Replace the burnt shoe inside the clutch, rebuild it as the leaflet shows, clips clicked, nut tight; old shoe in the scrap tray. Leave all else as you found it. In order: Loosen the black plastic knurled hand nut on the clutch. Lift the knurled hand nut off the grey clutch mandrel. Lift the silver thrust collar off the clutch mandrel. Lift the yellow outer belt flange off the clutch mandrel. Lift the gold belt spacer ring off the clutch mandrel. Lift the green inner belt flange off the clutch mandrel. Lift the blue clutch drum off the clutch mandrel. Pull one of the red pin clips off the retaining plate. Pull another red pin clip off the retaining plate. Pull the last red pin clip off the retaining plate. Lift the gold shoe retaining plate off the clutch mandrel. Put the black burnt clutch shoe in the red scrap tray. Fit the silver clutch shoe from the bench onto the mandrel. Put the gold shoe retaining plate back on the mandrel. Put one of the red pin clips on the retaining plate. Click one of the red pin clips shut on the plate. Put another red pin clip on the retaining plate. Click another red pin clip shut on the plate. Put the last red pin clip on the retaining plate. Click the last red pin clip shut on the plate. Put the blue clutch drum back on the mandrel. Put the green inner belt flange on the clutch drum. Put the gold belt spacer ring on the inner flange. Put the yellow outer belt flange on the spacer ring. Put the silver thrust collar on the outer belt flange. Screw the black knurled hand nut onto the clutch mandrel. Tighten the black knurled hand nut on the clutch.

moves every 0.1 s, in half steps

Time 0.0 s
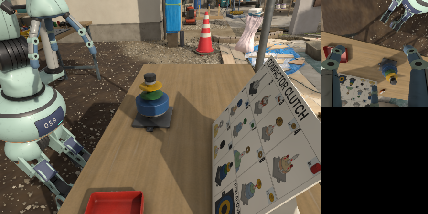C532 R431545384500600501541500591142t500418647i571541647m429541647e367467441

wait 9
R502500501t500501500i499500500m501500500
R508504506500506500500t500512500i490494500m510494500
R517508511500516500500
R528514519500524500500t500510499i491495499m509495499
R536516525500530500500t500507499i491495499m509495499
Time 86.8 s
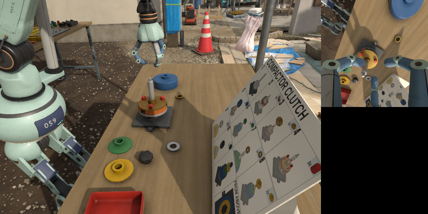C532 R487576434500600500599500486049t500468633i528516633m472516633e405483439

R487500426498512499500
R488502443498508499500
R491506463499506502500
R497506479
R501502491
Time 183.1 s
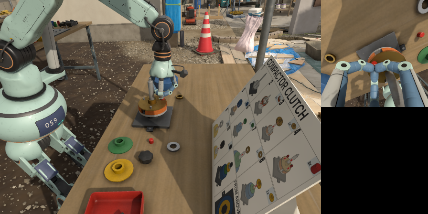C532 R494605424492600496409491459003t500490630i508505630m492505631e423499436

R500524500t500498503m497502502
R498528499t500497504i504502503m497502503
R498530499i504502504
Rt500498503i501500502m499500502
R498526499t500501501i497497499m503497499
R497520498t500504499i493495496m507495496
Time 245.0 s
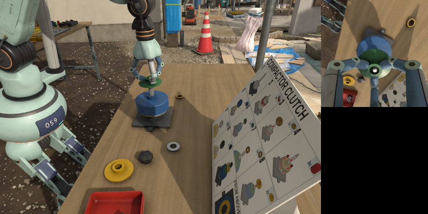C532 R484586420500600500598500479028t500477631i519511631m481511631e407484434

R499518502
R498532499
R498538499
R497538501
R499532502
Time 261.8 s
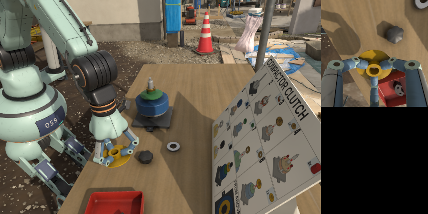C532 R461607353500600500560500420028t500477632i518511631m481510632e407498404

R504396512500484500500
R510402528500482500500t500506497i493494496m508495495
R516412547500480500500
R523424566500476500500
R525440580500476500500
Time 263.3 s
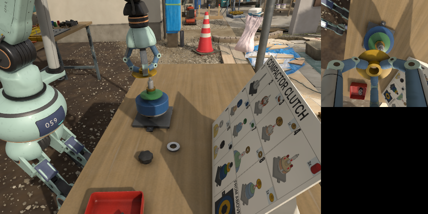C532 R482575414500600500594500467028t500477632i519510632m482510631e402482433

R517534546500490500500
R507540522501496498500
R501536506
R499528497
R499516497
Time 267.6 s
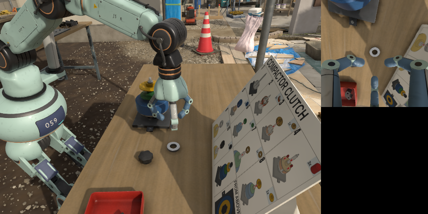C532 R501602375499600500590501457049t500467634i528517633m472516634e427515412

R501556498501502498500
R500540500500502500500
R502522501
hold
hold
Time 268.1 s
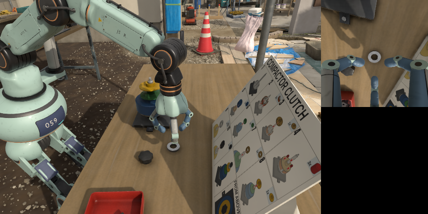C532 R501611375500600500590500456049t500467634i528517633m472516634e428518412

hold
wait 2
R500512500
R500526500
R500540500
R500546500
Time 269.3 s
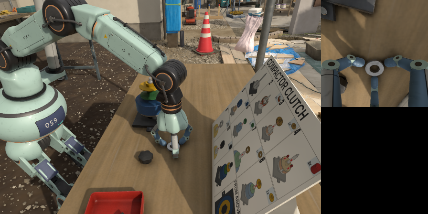C532 R501625375500600500590500456049t500467633i528517633m472516633e431525410

hold
hold
Rt500505500i496497500m504497500
hold
hold
Ri495497500m505497500
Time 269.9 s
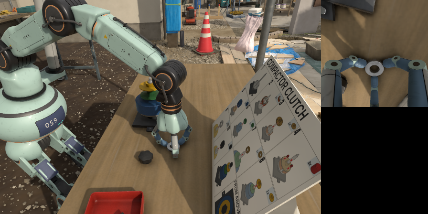C532 R501626375500600500590500456041t500472633i525514633m475514633e431525410

Rt500503499i499499499m501499499
Rt500505499i497498498m504498498
Rt500507498i494497497m506497497
Rt500507498i493496497m507496497
R501496498
R501482498t500505498
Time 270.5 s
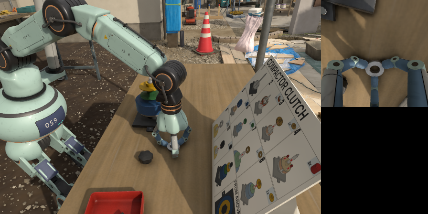C532 R501626375500600500590500456036t500475632i523514632m477513632e431525410

R500462500
R499440502500498500500
R500420500500496500500
R500404500500496500500
R498398503500494500500
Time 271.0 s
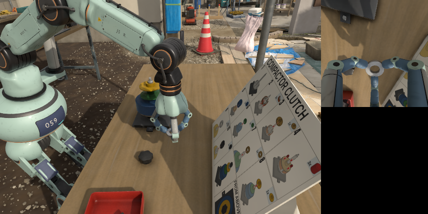C532 R501608375500600500591500458036t500475632i523514632m477513632e428517412

R494394508500494500500
R491396520500492500500
R486402534502490501500
R478414553501490503500
R472436573499490502500
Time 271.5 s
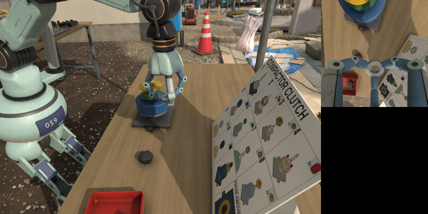C532 R498582382500600500594500465036t500475632i523514632m477513632e420502418

R467458588500490500500
R462480595502490501500
R461494600502490501500
R464500599500490500500
R466510593502490501500
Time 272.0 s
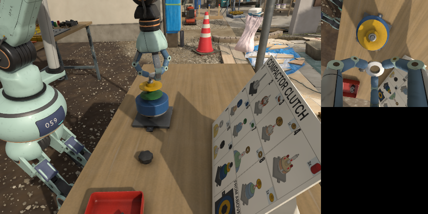C532 R489576408501600499597499475036t500475632i523514632m477513632e408486431

R469522578502492501500
R480534551
R493542522502498501500
R499542504
R501534498
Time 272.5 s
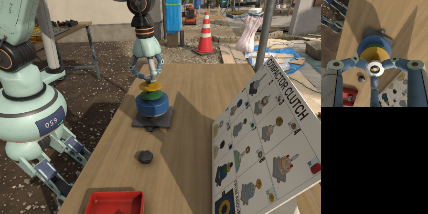C532 R484585420500600500598500479036t500475632i523514632m477513632e407484435

R501520498i493497497m507497497
hold
R498500499
hold
R500500500
Rt500502499i497498499m503498499
Rt500500501i499500500m500499500
Rt500498500i502501500m498501500
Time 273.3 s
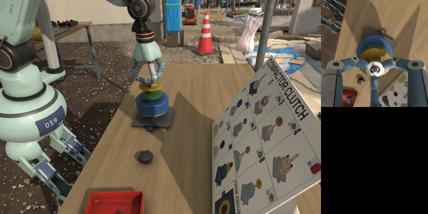C532 R484587420500600500598500479038t500474633i523515632m476514632e408485434

Rt500496500i503502500m497502500
Rt500492502i506503503m494503503
hold
Rm497501502
hold
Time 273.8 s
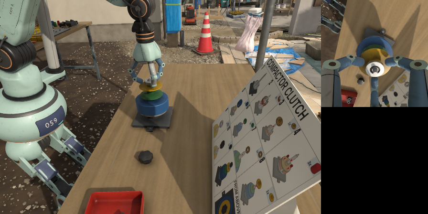C532 R484587420500600500598500479052t500466635i529518635m471517635e408485434

R500492500i501499500
R500478500
R501462496500496500500
R498450489500492500500
R497454476500484500500
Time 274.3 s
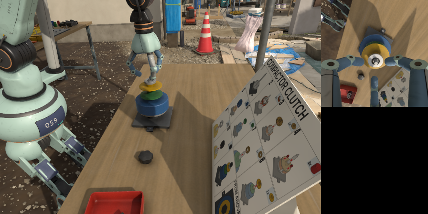C532 R484579418500600500599500483052t500466635i530517635m471517635e405483434

R496472459500472500500
R497490447499464502500
R497498444499462502500
R497500444498462499500
R495500446498462499500
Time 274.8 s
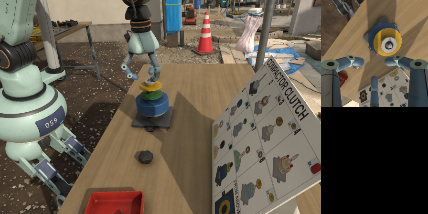C532 R483576404500600500599500517052t500466635i530517635m471517635e405484430

R495500446500462500500
R497500447499464502500
R497500444499462502500
R497500444498462499500
R495500446498464499500
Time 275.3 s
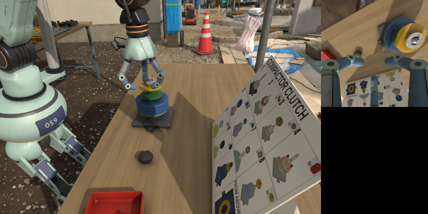C532 R482576389500600500587500550052t500466635i530517635m471517635e406486425

R495500446500464500500
R497500447500462500500
R497502444497462501500
R495502446497462501500
R497500447500462500500
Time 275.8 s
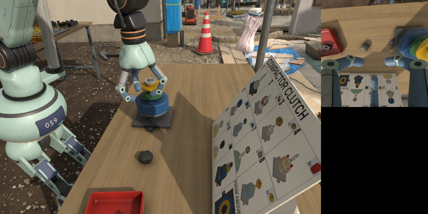C532 R481576375500600500564500577052t500466635i530517635m471517635e408490418

R495500446500464500500
R495500446500464500500
R497500454500468500500
R498500467498476499500
R499500480497478501500
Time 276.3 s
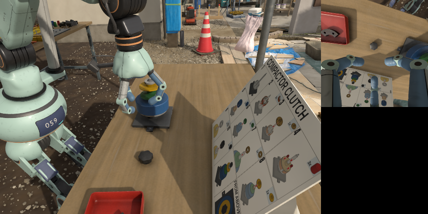C532 R480576363500600500539500592052t500466635i530517635m471517635e410495412

R498498492497474501500
R501508498500474500500
R502520501500482500500
R500538500500486500500
R500556500500480500500
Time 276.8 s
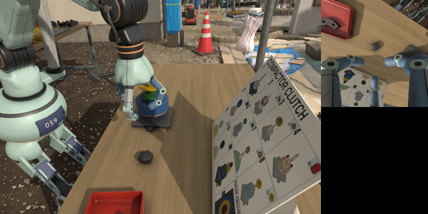C532 R480582362500600500520500598052t500466635i530517635m471517635e411496411

R500574500500474500500
R500586500500470500500
R500588500500470500500
R503576499498474499500
R502558501498480499500
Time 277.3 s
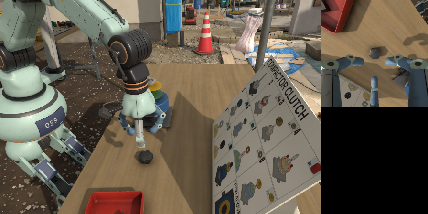C532 R480603362500600500494500600052t500466635i530517635m471517635e415503408

R500540500500486500500
R500522500500492500500
R500510500
hold
hold
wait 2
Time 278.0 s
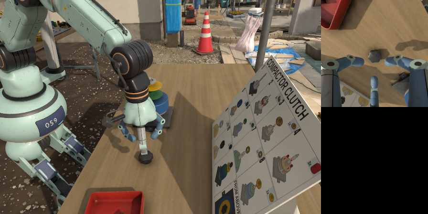C532 R480608362500600500489500599052t500466635i530517635m471517635e417505407

R500502500500512500500
R500504500500526500500
R500508500500534500500
R500508500500536500500
R500508500500536500500
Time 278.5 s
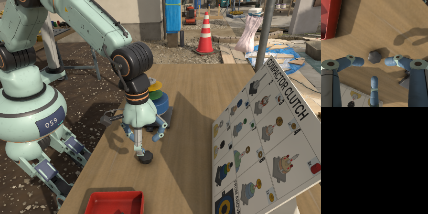C532 R480609362500600500512500599052t500466635i530517635m471517635e417506407

R500508500500536500500
R499508502501536498500
R499508502501536498500
R498508499500538500500
R498508499500538500500
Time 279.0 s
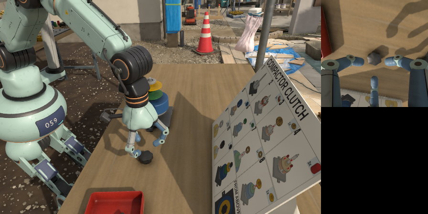C532 R480611362500600500545500589052t500466635i530517635m471517635e417506407

R500508500500536500500
R500510500500536500500
R500516500500534500500
R500524500500532500500
R500536500500520500500
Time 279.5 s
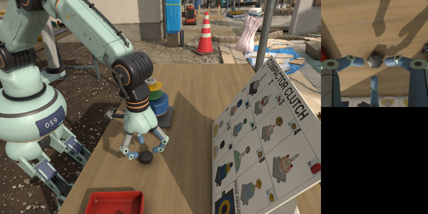C532 R480615362500600500572500570052t500466635i530517635m471517635e418508406

R500546500
R500540500
R500530500
hold
R500504500
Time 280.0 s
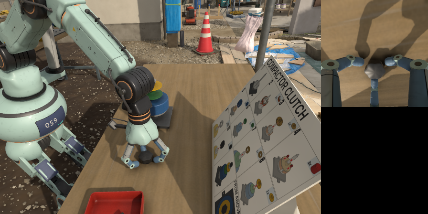C532 R480624362500600500574500567052t500466635i530517635m471517635e421513404

hold
hold
R500500500500490500500
R500500500500478500500
R500500500500472500500
R500500500500468500500
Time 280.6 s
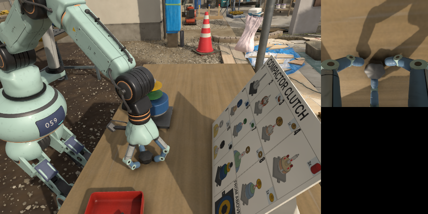C532 R480624362500600500566500575052t500466635i530517635m471517635e421513404

R500500500500468500500
R500500500500468500500
R500500500500468500500
R500500500500468500500
R500500500500468500500
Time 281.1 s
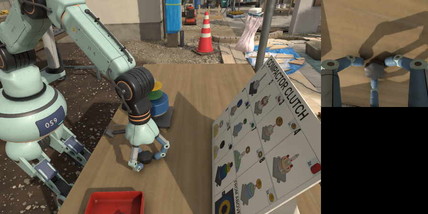C532 R480624362500600500538500593052t500466635i530517635m471517635e421513404

R500500500500468500500
R500500500499468502500
R500500500499468502500
R500500500500472500500
R500500500500474500500
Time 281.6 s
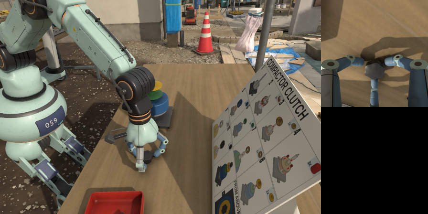C532 R480624362500600500509500600052t500466635i530517635m471517635e421513404

R500500500500460500500
R500498500500446500500
R500488500500462500500
R499476502
R499462502
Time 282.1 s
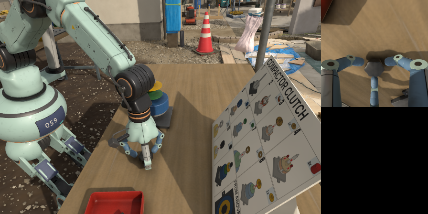C532 R480621362500600500478500598052t500466635i530517635m471517635e420511405

R500452500
R500450500
R500452500
R500462500
R501474498
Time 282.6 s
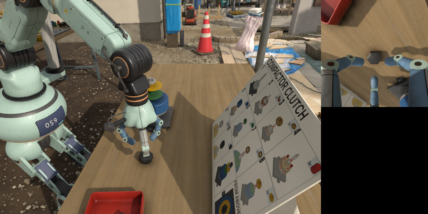C532 R480609363500600500478500598052t500466635i530517635m471517635e417505407

R500486500
R500496500
hold
hold
hold
R500512500
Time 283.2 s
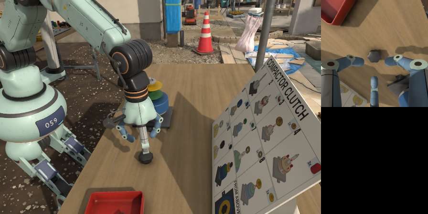C532 R480607362500600500478500598052t500466635i530517635m471517635e416505407

R500528500
R500544500
R500552500
R500550500
R500546500
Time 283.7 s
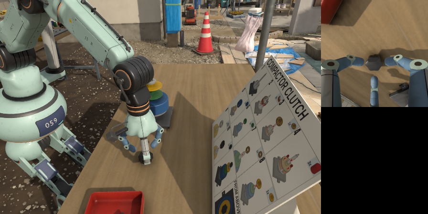C532 R480618362500600500478500598052t500466635i530517635m471517635e419510405

R503536499
R502524501
R500512500
hold
hold
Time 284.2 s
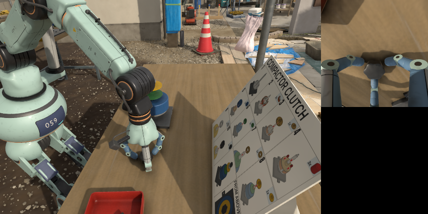C532 R480624362500600500478500598052t500466635i530517635m471517635e421513404

hold
Rt500505498i491495498m508495498
hold
Ri493496498m503498498
Ri498499499m502499499
Rt500498501i496498498m504498498
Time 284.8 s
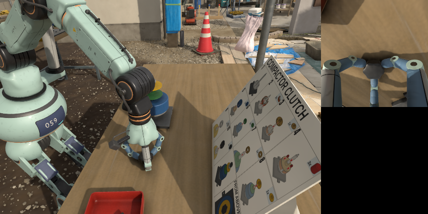C532 R480624362500600500478500598040t500470633i523513634m476513633e421513404

Rt500502500i491496495m510495495
Rt500506498i487493492m514493493
Rt500508496i486493491m514493492
R500492500i487494493m513494493
R500480500
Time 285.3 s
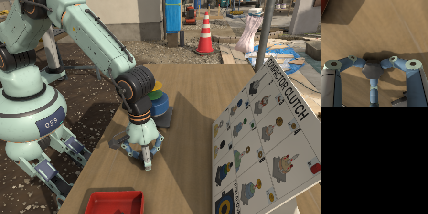C532 R480623362500600500478500598036t500470633i521511632m478511632e421512404

R500462500500498500500
R500446500500494500500
R500428500500488500500
R500412500500484500500
R499404504500480500500
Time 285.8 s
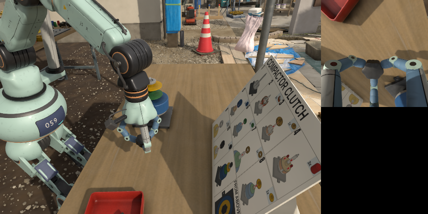C532 R480605362500600500469500595036t500470633i521511632m478511632e416505407

R499398509500478500500
R500402522500474500500
R501404537500470500500
R503416556500468500500
R506432569501468503500
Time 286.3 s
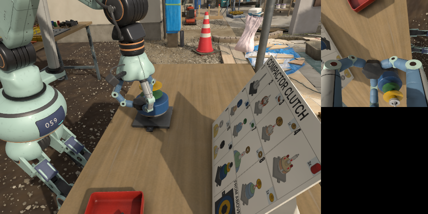C532 R480580372501600500445501583036t500470633i521511632m478511632e409493415

R507450582501466503500
R508464592500464500500
R507478599500466500500
R508486602502466501500
R509492600502468501500
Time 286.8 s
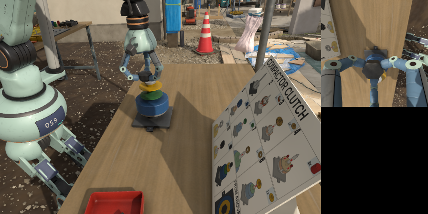C532 R482572396500600499423500563036t500470633i521511632m478511632e405485427

R508494595500470500500
R506494587500474500500
R504494573503478499500
R505496554503482499500
R504498537502488501500
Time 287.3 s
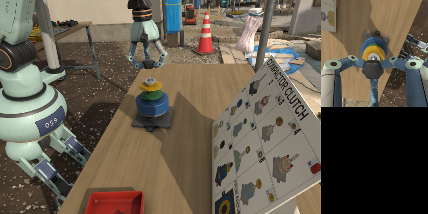C532 R484571418500600500410500543036t500470633i521511632m478511632e402481435

R503498521500494500500
R502500508
R499500502
R500500500502500501500
hold
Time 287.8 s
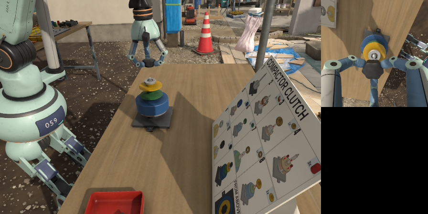C532 R484571420500600500409500541036t500470633i521511632m478511632e402481435

hold
hold
R497514501
R497528501
R497538501
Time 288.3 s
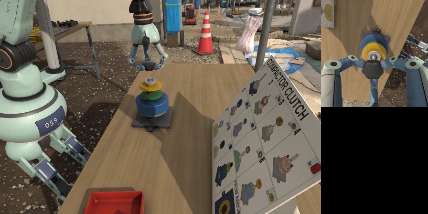C532 R484575420500600500409500541036t500470633i521511632m478511632e403482435

R499542502
R500534500
R500524500t500508497i488495495
R500518500
R500516500
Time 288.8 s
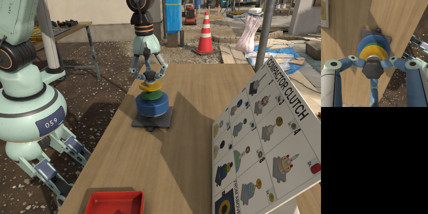C532 R484582420500600500409500541036t500471633i522511633m478511632e405483435

R500510500
Ri487494493m512493493
hold
R500504500500500500500
hold
R500502500500502500500t500508497i486493493m514493492
R500500500500516500500t500509496i485493492m515492491
